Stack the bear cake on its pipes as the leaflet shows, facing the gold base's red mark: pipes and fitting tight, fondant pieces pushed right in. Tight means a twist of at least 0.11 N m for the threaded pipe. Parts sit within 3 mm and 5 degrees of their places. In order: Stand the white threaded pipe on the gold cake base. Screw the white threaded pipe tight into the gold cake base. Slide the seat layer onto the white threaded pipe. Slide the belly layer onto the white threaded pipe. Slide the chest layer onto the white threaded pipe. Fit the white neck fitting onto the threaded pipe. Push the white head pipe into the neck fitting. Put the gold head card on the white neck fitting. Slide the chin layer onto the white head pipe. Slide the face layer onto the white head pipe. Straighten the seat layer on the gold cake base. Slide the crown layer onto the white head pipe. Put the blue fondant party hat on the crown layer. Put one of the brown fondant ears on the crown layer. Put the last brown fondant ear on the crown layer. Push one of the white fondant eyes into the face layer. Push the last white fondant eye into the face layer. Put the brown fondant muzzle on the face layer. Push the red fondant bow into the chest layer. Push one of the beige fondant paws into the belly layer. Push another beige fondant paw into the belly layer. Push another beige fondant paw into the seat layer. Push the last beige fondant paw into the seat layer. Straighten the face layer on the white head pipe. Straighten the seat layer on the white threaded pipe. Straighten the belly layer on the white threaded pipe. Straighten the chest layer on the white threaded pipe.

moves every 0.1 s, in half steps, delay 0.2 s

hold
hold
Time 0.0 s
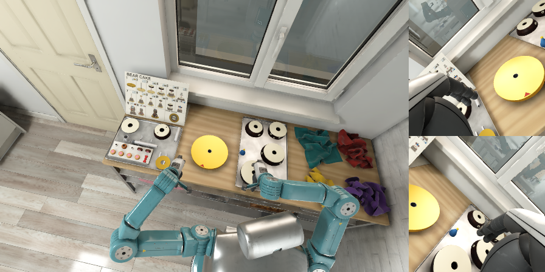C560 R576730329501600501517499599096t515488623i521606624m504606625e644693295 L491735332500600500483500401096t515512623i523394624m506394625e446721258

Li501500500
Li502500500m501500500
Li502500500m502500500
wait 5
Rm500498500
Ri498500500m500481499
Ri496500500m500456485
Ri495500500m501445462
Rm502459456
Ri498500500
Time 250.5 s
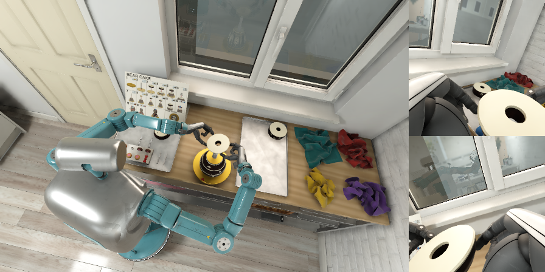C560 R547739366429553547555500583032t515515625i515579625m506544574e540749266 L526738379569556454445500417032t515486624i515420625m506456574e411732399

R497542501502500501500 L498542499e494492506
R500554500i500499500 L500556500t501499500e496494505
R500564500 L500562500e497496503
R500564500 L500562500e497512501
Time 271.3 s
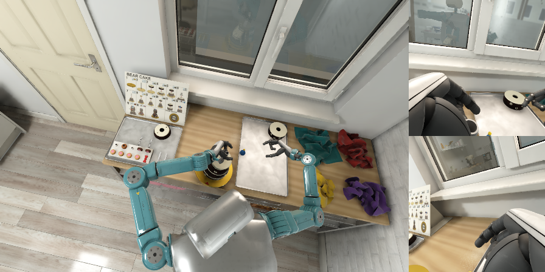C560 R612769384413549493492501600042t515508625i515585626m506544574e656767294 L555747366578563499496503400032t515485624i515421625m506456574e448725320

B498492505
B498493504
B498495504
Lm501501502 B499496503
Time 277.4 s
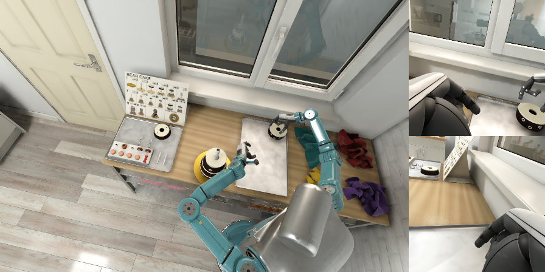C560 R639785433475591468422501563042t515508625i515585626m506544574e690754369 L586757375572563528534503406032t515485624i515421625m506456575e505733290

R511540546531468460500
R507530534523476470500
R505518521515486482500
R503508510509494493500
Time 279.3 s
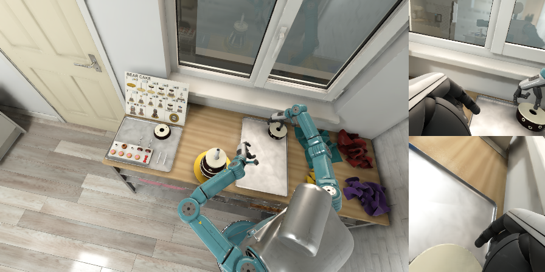C560 R643799445514599494410515541042t515508625i515585626m506544574e679753374 L586757375573563528533503406032t515485624i515421625m506456575e505733290

R498526499499500497500t500503500i500495500
R496512501498500495500t500503500i500495500
R494504498498500495500
R493502491498500495500
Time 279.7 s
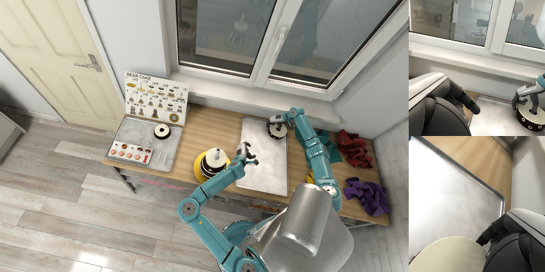C560 R643806445515599493410517541035t515512625i515581626m506544574e678755373 L586757375573563528533503406032t515485624i515421625m506456575e505733290

R487500476i500497500
R482498462498502499500t500505499i500493499m500500498
R478498450t501510498i501489498m500500497
R477500441500502500500i501489498m500500497
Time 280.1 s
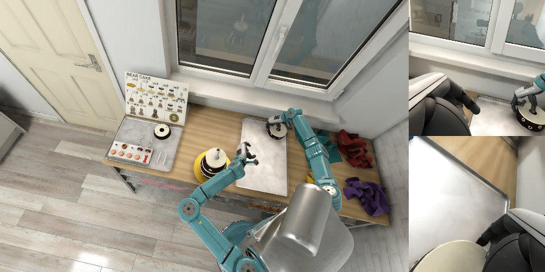C560 R641807442519598492411520541031t514514625i515577626m506544574e680757372 L586757375573563528533503406032t515485624i515421625m506456575e505733290

R478500437500504500500i501491499m500500497
R477500439t502506500i501494500m500500497
R475500438498502499500t501504500i500496500m500500497
R476500436498502499500t501503500i500497500m500500497
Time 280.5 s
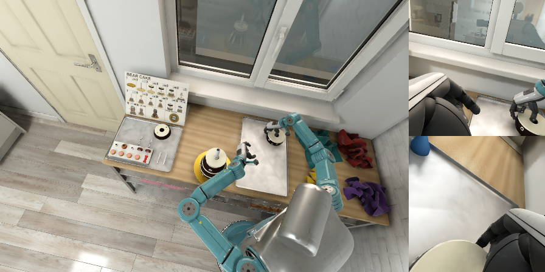C560 R637807431518598492412520543028t514516624i515574625m506544571e688759367 L586757375573563528533503406032t515485624i515421625m506456575e505733290

R476500436t501502500i500498500
R474500436500502500500m501500500
R474500436i500498500m500500502
R476500436498504499500t502502500e521494488
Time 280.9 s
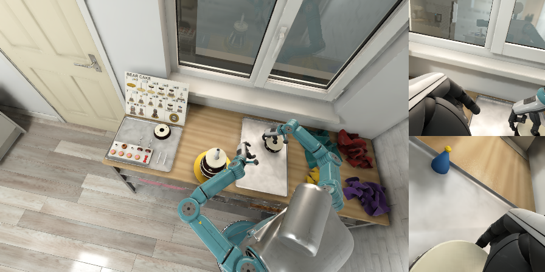C560 R632807418519598491412521544028t514516624i515574626m506544567e695760363 L586757375573563528533503406032t515485624i515421625m506456575e505733290

R476500436i500498500m500500502
R476500436t501501500i500499500
R478500443499502502500t500501500m500500499
R483500452t500499500i501500500m500500499
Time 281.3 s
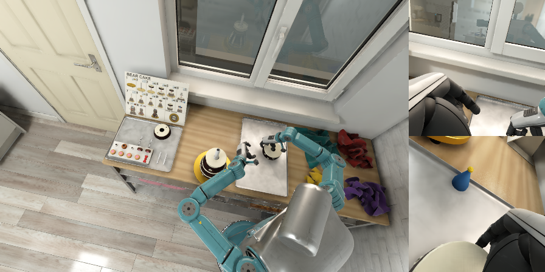C560 R626806404519598491414521546030t514515624i515575626m506544569e699760360 L586757375573563528533503406032t515485624i515421625m506456575e505733290

R490500469501502503500t500499500i500501500
R495500483502500505500t500498500i500502500
R500500494502500505500t501498500i500503500
R503500499502500505500t501495500i500507500m500500501
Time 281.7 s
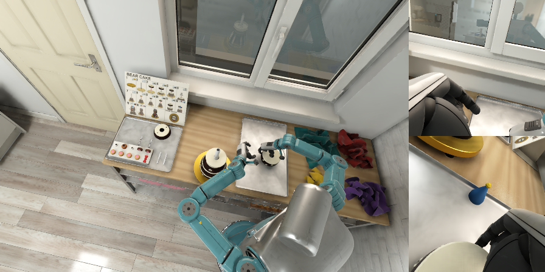C560 R623806394517598491414519547031t513514624i515576626m506544569e701760358 L586757375573563528533503406032t515485624i515421625m506456575e505733290

Rt502492500i500509500m500500503
Rt501494500i500506500m500500504
Rt501498500i500503499
Rm500500502
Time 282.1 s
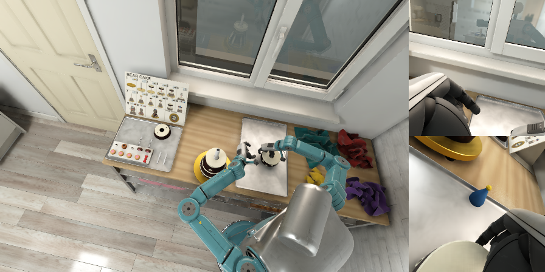C560 R623806393514599493413516547040t514509624i515583626m507544570e704759357 L586757375573563528533503406032t515485624i515421625m506456575e505733290

R500498500t501501500m500500502
R500490500
R500478500
R500464500
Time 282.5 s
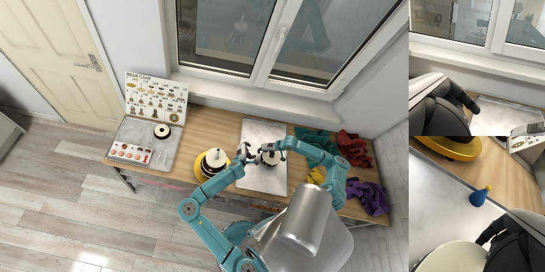C560 R623806393514599493413516547043t515507624i515586625m506543574e704758357 L586757375573563528533503406032t515485624i515421625m506456575e505733290

R500454500
R500458500
R500470500
R500486500
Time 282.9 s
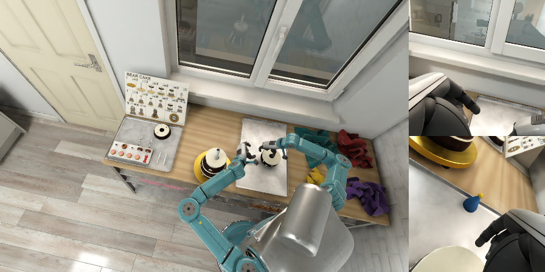C560 R623798393514599493413515547043t515507624i515586625m506544574e704756358 L586757375573563528533503406032t515485624i515421625m506456575e505733290

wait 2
Lt500501500
R500500500 Lt500503501i501496501m500500504
Lt500510501i503487501m499496521
Lt500518501i504482501m498474543
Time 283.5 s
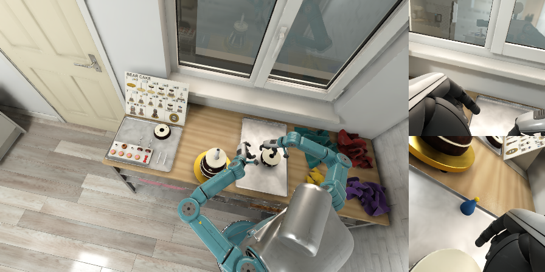C560 R623795393514599493413516547043t515507624i515586625m506544574e704755359 L586757375573563528533503406033t515486624i515420626m506456575e505733290

Lt500521499i506479498m499449544
Lt500514498i506486497m500448527
Lt500509498m502466508
Lm502484500
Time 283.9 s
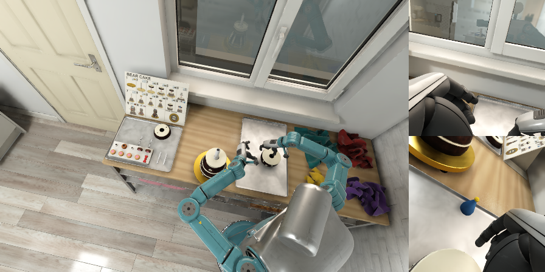C560 R623795393514599493413516547043t515507624i515586625m506544574e704755359 L586757375573563528533503406080t515505625i521399626m504422623e505733290

Lt500503499m501490500
hold
Re504482506
Re509462510
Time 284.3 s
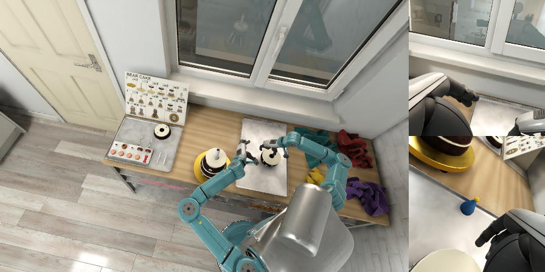C560 R623795393514599493413516547043t515507624i515586625m506544574e704755359 L586757375573563528533503406096t515512623i523399626m506395625e505733290

Re511452510
Re507454511
Re506460508
Re504468506
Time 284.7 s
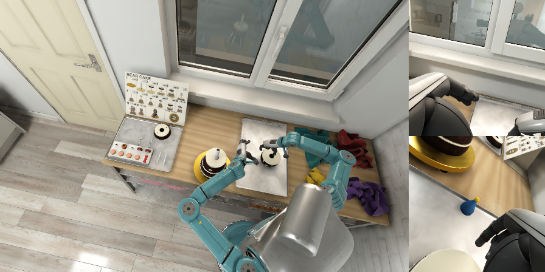C560 R623795393514599493413516547043t516507624i515586625m506544574e705749361 L586757375573563528533503406096t515512623i523399626m506393626e505733290

Re502466507
Re502472505
R499500502500502500500e501476504
R500500500e501476504
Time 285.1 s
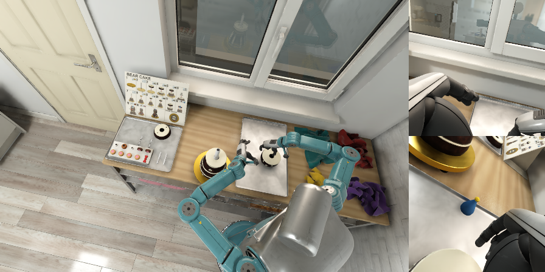C560 R623795393514599493413516547043t516507624i515586625m506544574e706741363 L586757375573563528533503406096t515512623i523399626m506393626e505733290

Re499480504
Re501480503
hold
Re499482504
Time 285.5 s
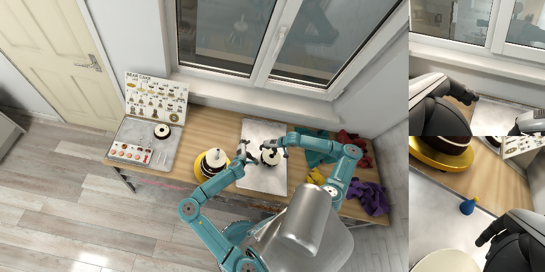C560 R623795393514599493413516547043t516507624i515586625m506544574e706736363 L586757375573563528533503406096t515512623i523399626m506393626e505733290

Re499478504
hold
Re499488502
hold
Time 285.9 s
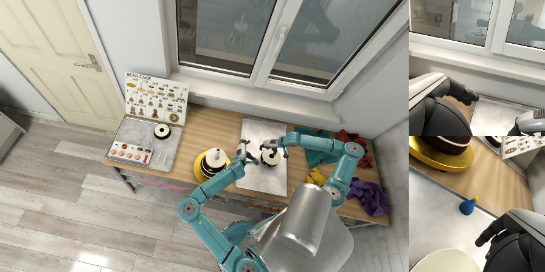C560 R623795393514599493413516547043t516507624i515586625m506544574e706732364 L586757375573563528533503406096t515512623i523399626m506393626e505733290

hold
hold
hold
R500492500t500502500i500498500 L500490500t500492502i501500500m500503500
R500482500t500503500i500495500m500500499 L500480500t500487502i501506500m500509500e498478499
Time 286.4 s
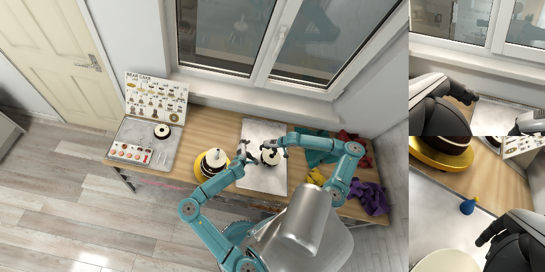C560 R623795393514599493413516547043t516507624i515586625m506544574e705730364 L586757375573563528533503406096t515512623i523399626m506393626e505733290

R500466500t500501500i500498500m499500500 L501466498t500484501i500509500m500512500
R502458501t500501500 L500458500m500511500
R500464500 L500462500t500492499i500508499m500512500
R500474500 L500474500i500502500m500505500
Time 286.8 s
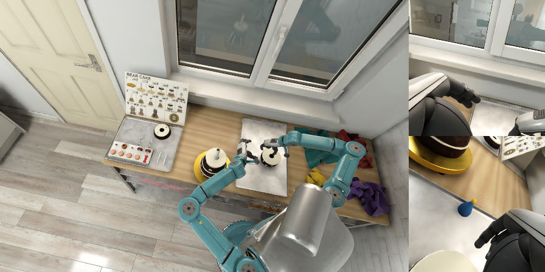C560 R623791393514599493413516547039t516509624i515583625m506544574e706729364 L586753375573563528533503406082t515500625i524405626m506402625e505729290

R499486502m501500500 L500488500i500503500m500505500
Lt500497500i500499500m500501500
R500500500 Lt500494501i500502500m500502500
Lt500500501i500502500m500502500
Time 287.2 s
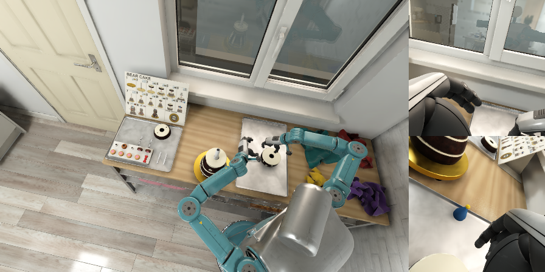C560 R623785393514599493413516547039t515510624i515584625m506543574e706728364 L586747375572563528533503406067t515492624i524411626m506411626e505726290

Lt500502500i500503500
B500501496
B501503489
B501504481
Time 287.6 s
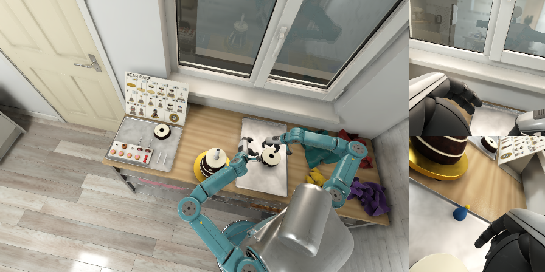C560 R623785393514599493413516547039t515510624i515584625m507544574e706728364 L586747375573563528533503406062t515491625i524413626m506414626e505725290

B501505474
B502506467
B502508459
B502509453
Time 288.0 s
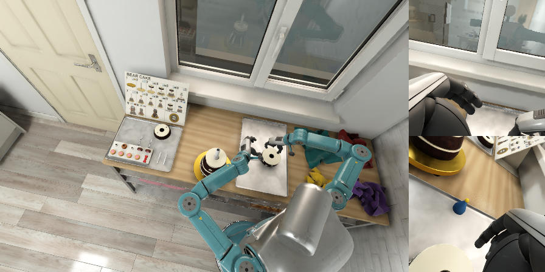C560 R629785392514599492416516552039t515510624i515584625m507544574e710728358 L591747376574563524528503404063t515492624i524414626m506414626e505726296

B503510447
B503511442
B503512436
B504513432
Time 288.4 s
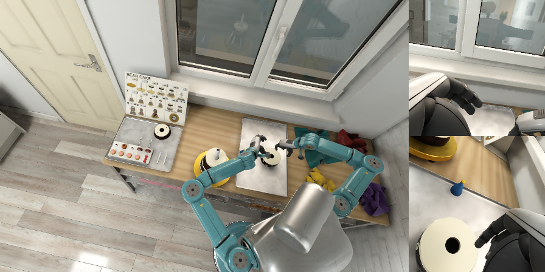C560 R645785388512599490424516564039t515510624i515584625m507544574e721728343 L605747378577563513514503401063t515492624i524414626m506414626e508726311

B504513428
B504514425
R500500500499498502500 B505515423
B505515421
